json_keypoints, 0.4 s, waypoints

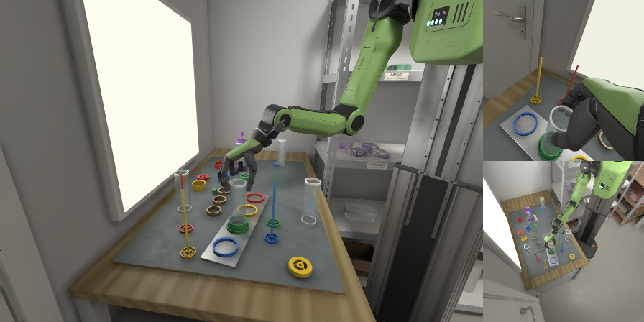R 562 -197 150, 16 26 -95, 87 -49 1, 38, tips 15 19 124, 23 73 125, 6 72 125, -10 43 55. Base. Camera 802 302 412, -43 -85 -32, -89 45 0
{"arm": {"points": [542.9, -227.4, 264.3, 536.4, -182.2, 149.6, 587.2, -210.9, 150.2], "thumb": [15.2, 19.2, 123.9], "index": [23.1, 72.8, 125.0], "middle": [6.0, 72.3, 124.8], "ring": [-10.1, 43.2, 55.3]}, "base": [0.0, 0.0, 0.000]}

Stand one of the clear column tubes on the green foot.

{"arm": {"points": [541.5, -229.1, 250.8, 540.0, -187.2, 136.3, 578.2, -208.8, 136.3], "thumb": [17.6, 54.7, 112.4], "index": [21.2, 54.0, 119.9], "middle": [5.7, 56.1, 119.7], "ring": [-10.0, 43.2, 55.2]}}
